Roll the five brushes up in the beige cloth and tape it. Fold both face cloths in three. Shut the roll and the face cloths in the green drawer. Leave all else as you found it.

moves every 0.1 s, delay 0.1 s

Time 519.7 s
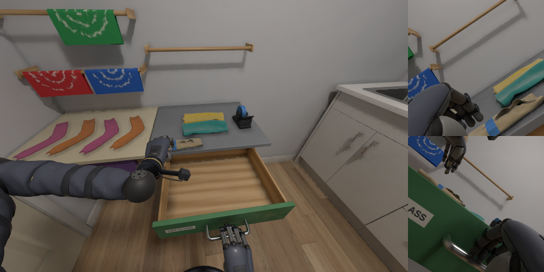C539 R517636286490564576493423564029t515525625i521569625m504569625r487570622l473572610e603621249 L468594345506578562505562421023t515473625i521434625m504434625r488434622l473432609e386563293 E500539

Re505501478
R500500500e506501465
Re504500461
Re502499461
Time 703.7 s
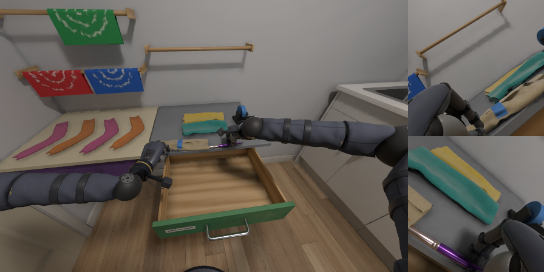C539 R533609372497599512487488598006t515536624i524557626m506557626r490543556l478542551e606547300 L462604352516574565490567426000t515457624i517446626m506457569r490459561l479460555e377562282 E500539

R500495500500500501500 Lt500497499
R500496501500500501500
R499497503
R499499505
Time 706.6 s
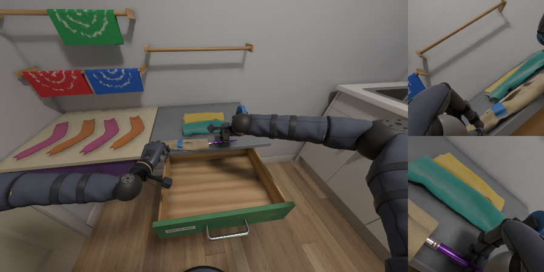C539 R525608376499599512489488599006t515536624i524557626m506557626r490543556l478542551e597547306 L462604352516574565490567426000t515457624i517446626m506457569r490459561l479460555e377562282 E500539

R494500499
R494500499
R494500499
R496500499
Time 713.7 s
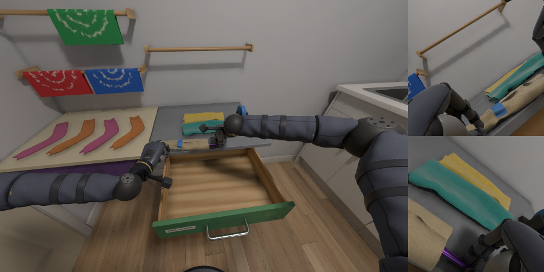C539 R519609374497600509494491599001t515536625i524553626m507552626r490540565l479539560e593548308 L462604352516574565490567426000t515457624i517446625m506457569r490459561l479460555e377562282 E500539

Rt501507497i499498498m499497497r500500497l500500497
hold
Rt501507498i499497499m500497499r500500497l501500497
Rt500506499r500500497l501501498
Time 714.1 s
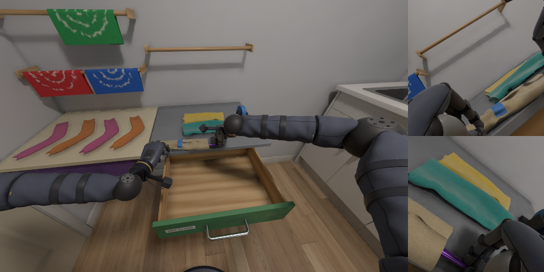C539 R519610374497600509494491599000t515538623i524553625m506551624r490540563l479539557e593548308 L462604352516574565490567426000t515457624i517446625m506457569r490459561l479460555e377562282 E500539

Rl501501498
Rr500500497l500500498
Rr500501497l500500498
R499501500500500499500
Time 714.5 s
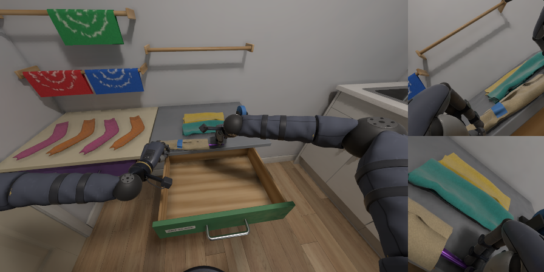C539 R519610374497600509494491599000t515538624i523552625m506551625r490540560l479540554e593548308 L462604352516574565490567426000t515457624i517446625m506457569r490459561l479460555e377562282 E500539

R498500500
R497499500500500498500r500501499l500501499
R496498500
R495498500r500501499
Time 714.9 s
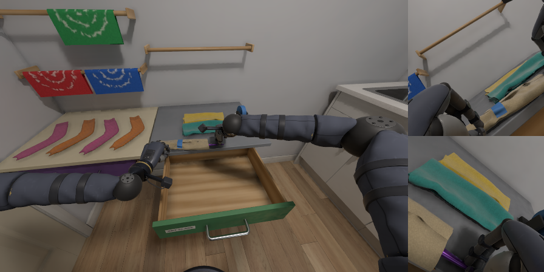C539 R518609374500600509494491599000t515540624i523551625m506551625r490541558l478541553e591547309 L462604352516574565490567426000t515457624i517446625m506457569r490459561l479460555e377562282 E500539

R495499500
R495500500t501504499i500498500m500497499
R495500500
R495500500
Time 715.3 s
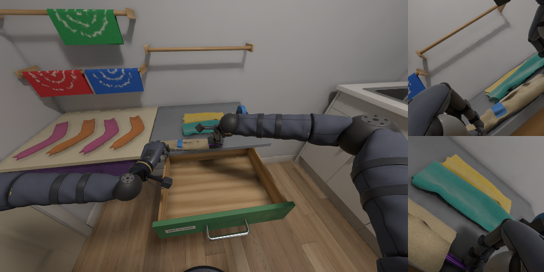C539 R516609374500600509494491599000t515541623i523551625m506550625r490542557l478541552e589547309 L462604352516574565490567426000t515457624i517446625m506457569r490459561l479460555e377562282 E500539

R494500499
R495500499
R495500500
R496500500
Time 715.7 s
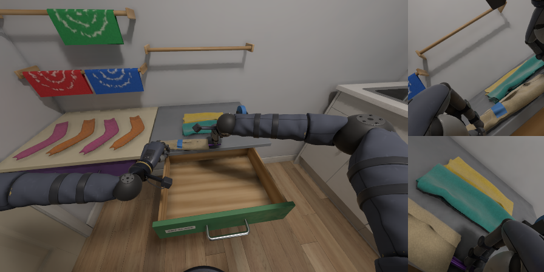C539 R514609374500600509494491599000t515540624i523550625m507550625r490542557l478541552e588547310 L462604352516574565490567426000t515457624i517446625m506457569r490459561l479460555e377562282 E500539

R496500500
hold
Li500503499
hold
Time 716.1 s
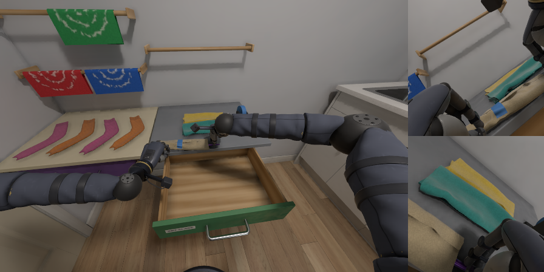C539 R513609374500600509494491599000t515540624i523550625m507550625r490542557l478541552e587547311 L462604352516574565490567426000t515457624i517446625m506457569r490459561l479460555e377562282 E500539

hold
R505499500
R510498499
R514497499t501505498i500497499e511496495
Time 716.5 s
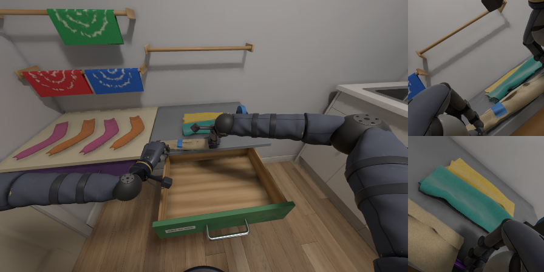C539 R514608374500600509494491599000t515540624i523550625m507550625r490542557l478541552e589547310 L462604352516574565490567426000t515457624i517446625m506457569r490459561l479460555e377562282 E500539

R515497500e510494495
R515498499e510496495
R514500499i499498499e510499495
R514500500e510501495
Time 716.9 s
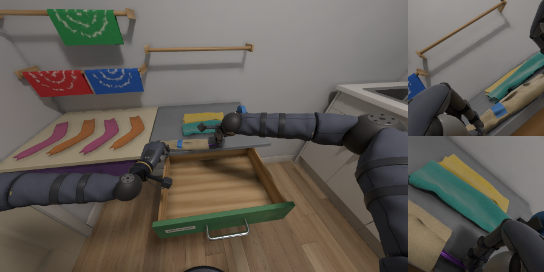C539 R520608373500600509494491599000t515541623i524550625m507550625r490542557l478541552e594546307 L462604352516574565490567426000t515457624i517446625m506457569r490459561l479460555e377562282 E500539

R513501500
R510502499
R507504499t500502500i500499500m500499500r500500501
R503505500r500500502l501500501
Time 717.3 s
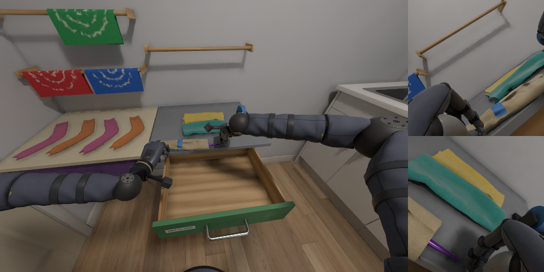C539 R525608373500600509494491599000t515541623i523550625m507550625r490542557l478541552e597546305 L462604352516574565490567426000t515457624i517446625m506457569r490459561l479460555e377562282 E500539

R500505500l501499502
Rr500500502
R500501500
hold
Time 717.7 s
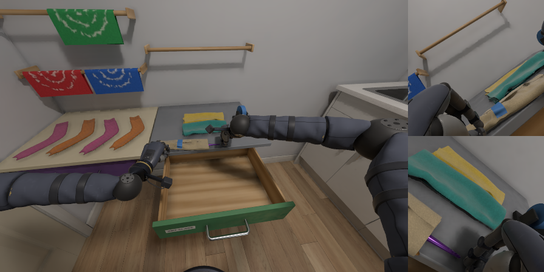C539 R526610373500600509494491599000t515540624i523550625m506550625r490542560l479540554e597547306 L462604352516574565490567426000t515457624i517446625m506457569r490459561l479460555e377562282 E500539

Rt501504499i499498499m499498499
Rt501506498i499497499m499497498r500500499l500501499
R500500500r500500498
R498500500l500501499
R496500500t500502500i500499500m500499500
R495500500r500500501l500500501
R494500499t500502499l500499501
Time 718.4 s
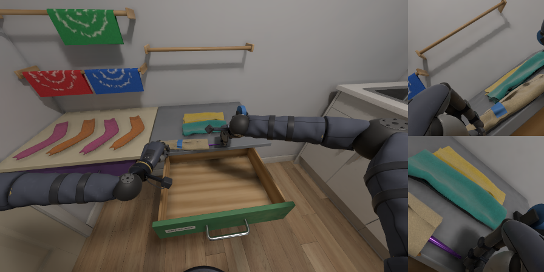C539 R525610373500600509494491599000t515541624i524550625m506550625r490542558l479541553e596547306 L462604352516574565490567426000t515457624i517446625m506457569r490459561l479460555e377562282 E500539

R494500499t501506498i499497499m500497499
R494500500t501503499i499498499m500498499r500500499
R494500500r499500500
R494500499m500499499
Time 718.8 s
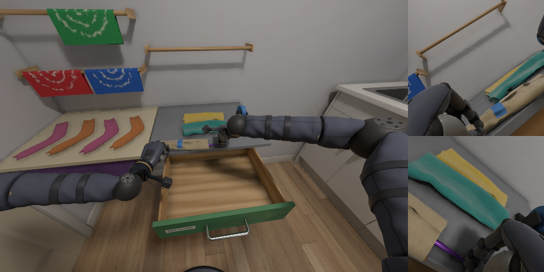C539 R522610373500600509494491599000t515541624i523550625m506549625r490542559l478540554e594547307 L462604352516574565490567426000t515457624i517446625m506457569r490459561l479460555e377562282 E500539

R494500499r500500501
R494500500l501500501
R494500500
R494500500
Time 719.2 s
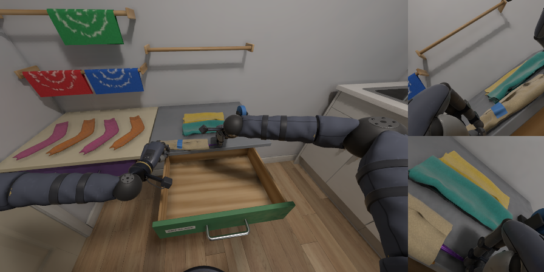C539 R519610373500600509494491599000t515541624i523550625m506550625r490542560l479540555e592548308 L462604352516574565490567426000t515457624i517446625m506457569r490459561l479460555e377562282 E500539

R495500500500500499500
R496500500
hold
hold
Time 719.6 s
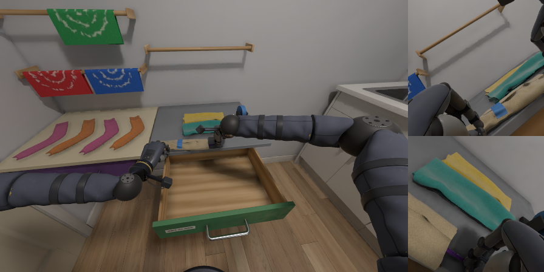C539 R517610373501600509494491599000t515541624i523550625m506550625r490542560l479540555e591548309 L462604352516574565490567426000t515457624i517446625m506457569r490459561l479460555e377562282 E500539

hold
R498500499t500503499
R496500499
R495500499
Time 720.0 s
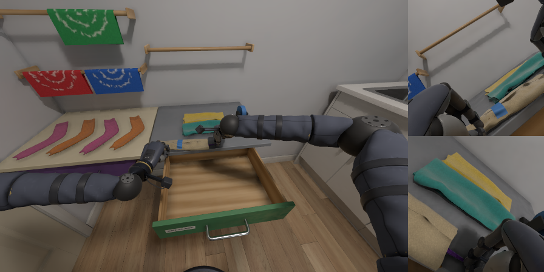C539 R517610373501600509494491599000t515541624i523550625m506550625r490542560l479540555e590548309 L462604352516574565490567426000t515457624i517446625m506457569r490459561l479460555e377562282 E500539

R495500499
R495500499
R495500499
R495500500
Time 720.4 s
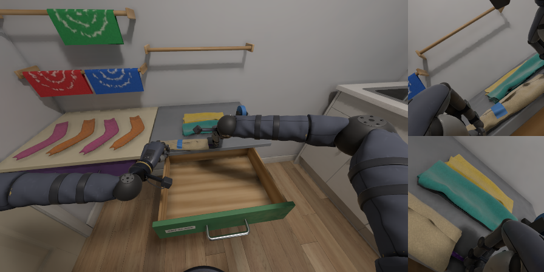C539 R515610372501600509494491599000t515541624i523550625m506550625r490542560l479540555e588548310 L462604352516574565490567426000t515457624i517446625m506457569r490459561l479460555e377562282 E500539

R495500500
R495500499
R494500499
R494500499e494497502
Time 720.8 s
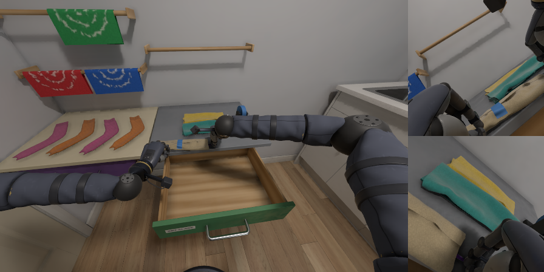C539 R513610372501600509494491599000t515541624i523550625m506550625r490542560l479540555e587548311 L462604352516574565490567426000t515457624i517446625m506457569r490459561l479460555e377562282 E500539

R495500499
R496500499
R497500500
R498500500
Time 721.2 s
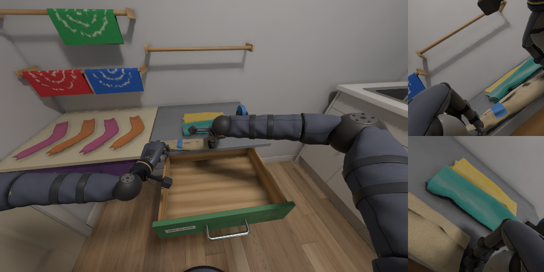C539 R510609372501600509494491599000t515541624i523550625m506550625r490542560l479540555e585547311 L462604352516574565490567426000t515457624i517446625m506457569r490459561l479460555e377562282 E500539

hold
hold
hold
hold
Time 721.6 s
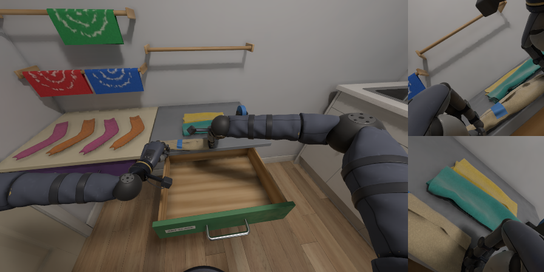C539 R510609372501600509494491599000t515541624i523550625m506550625r490542560l479540555e585547311 L462604352516574565490567426000t515457624i517446625m506457569r490459561l479460555e377562282 E500539

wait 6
Le499507497
Le497515493
Le497520491
Le498521491
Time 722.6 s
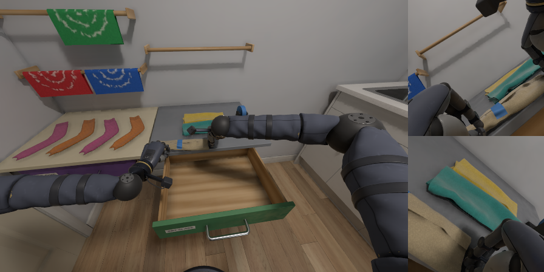C539 R510610372501600509494491599000t515541624i523550625m506550625r490542560l479540555e585547311 L462604352516574565490567426000t515457624i517446625m506457569r490459561l479460555e376565281 E500539

Le498521490
Le500520491
Le500520491
Li500502500e501521491
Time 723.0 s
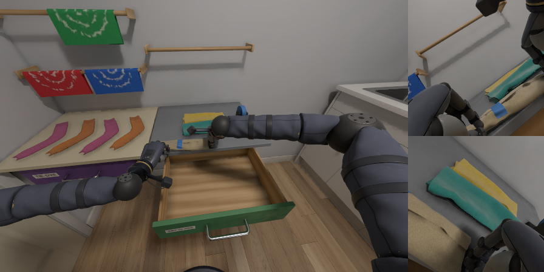C539 R510610372501600509494491599000t515541624i523550625m506550625r490542560l479540555e585547311 L462604352516575565490567426000t515457624i517446625m506457569r490459561l479460555e375576276 E500539

Le502521491
Rt501502500i500499500m500500499r500499501 L499499500500501500500t500498499i500502499e500515490
R502499500501499501500t500496500i501507501m500506500r500500502l500500502 L496498500500503499500t500505500i500497500m500500502r500500502l500500501
R504497500502498502500t500489500i502513500m500515501r500500502l500500503 L491496501500505499500t500513500i499490500m500501503r500501504l501501503
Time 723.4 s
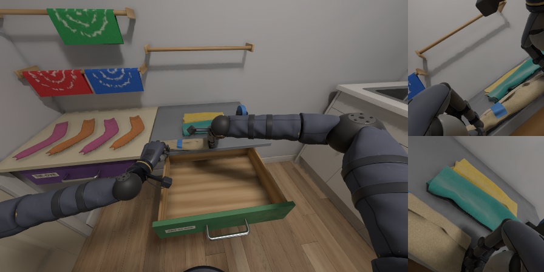C539 R510610372500600509493491599000t515541624i524550626m506550625r490541561l479540555e585547311 L462604352517575564489566426000t515458624i516445625m506457569r490459561l479460555e375581272 E500539

R505495500503498502500t500486500i501515500m500516501r500500502 L486494501500509499500t500515500i499488500m500501504r500501505
R507494500505498503500i499512499r500500502l500500502 L481492502500512498500t500511500m500500502r500501503l500501503
R507493500506497503500i499506500r500500502 L478491502499514497500t500504500i499496500m500499502
R507493499506496503500r500500502 L477492503500515497500l500500501
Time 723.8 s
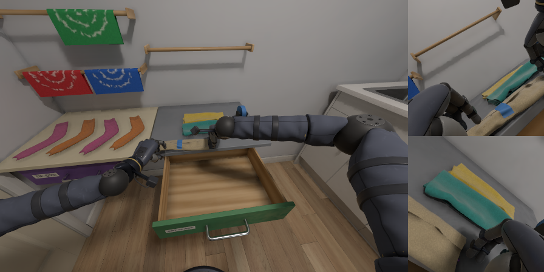C539 R513608372496599515491485598024t515527624i524566625m506567625r490541563l478540558e591548309 L455601353527574561480566428012t515472624i516434625m506457573r491460566l479461559e368573262 E500539

R506492499506496504500l500499501 L477493505501515497500
R504491498506495504500r500499501 L477497506501515497500m500500501
R501490497507495504500 L478499508502515497500
R499489497508495504500r500499501 L478503509502515498500
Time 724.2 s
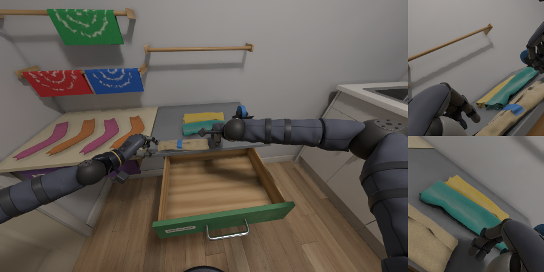C539 R514604372490597523485475596026t515526624i524567625m506567626r490541565l478539559e597549305 L446599355543572554467569435012t515472624i515433626m506457574r491460566l479461559e365569254 E500539

R498490497508494503500l501500500 L477505509502514498500
R498490496507494503500 L478505509503514498500
R498491496507495503500e509501494 L480504509503513498500e506520504
R499492497506496503500 L484503508503511498500e506515508
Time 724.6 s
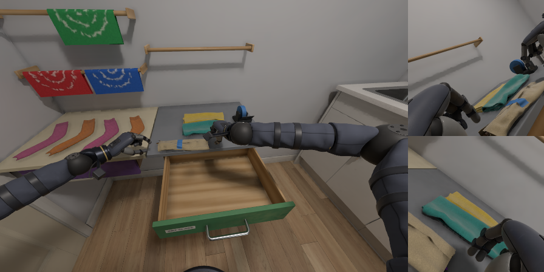C539 R513599371483593533479464591026t515526624i524567625m506567626r490540566l479539559e602550303 L437601359556569546456572446012t515472624i515433626m506457574r491460566l479461559e367577254 E500539

R499494498504497502500 L488503505502508498500e505510507
R499497499502498502500 L493500503501504499500
R500499500501499501500
hold
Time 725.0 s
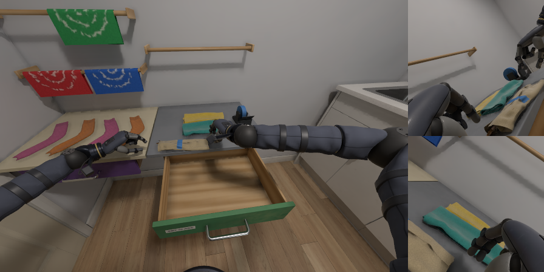C539 R513597370479590537476458588026t515526624i524567625m506567626r490540566l479539559e604551302 L432601361562566542453574452012t515472624i515433626m506457574r491460566l479461559e368580256 E500539

hold
L500500500
hold
Le498491503
Le497486505
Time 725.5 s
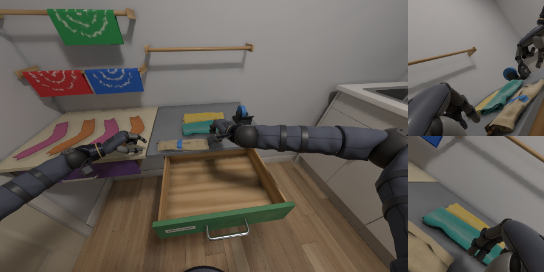C539 R513597370479590538476458587026t515526624i524567625m506567626r490540566l479539559e604550302 L433602361562567542453574452012t515472624i515433626m506457574r491460566l479461559e368578256 E500539

Lt500499500e497484505
Le497485503
Le498486504
Le498487503
